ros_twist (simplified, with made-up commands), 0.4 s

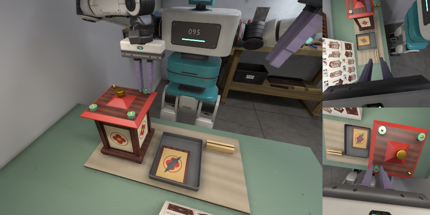R 422 -102 265, 0 0 -100, 11 -99 0, 23. L 374 258 409, 3 -31 -95, -99 -11 0, 28. Base. Camera 840 122 552, -73 -28 -62, -37 93 1

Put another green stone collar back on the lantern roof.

right_twist: {linear: {x: 0.000, y: 0.001, z: -0.016}, angular: {x: 0.01, y: 0.00, z: 0.00}}
right_gripper: {position: 0.036}
left_twist: {linear: {x: 0.000, y: 0.000, z: 0.000}, angular: {x: 0.00, y: 0.00, z: 0.00}}
left_gripper: {position: 0.028}
cmd_vel: {linear: {x: 0.000, y: 0.000}, angular: {z: 0.000}}
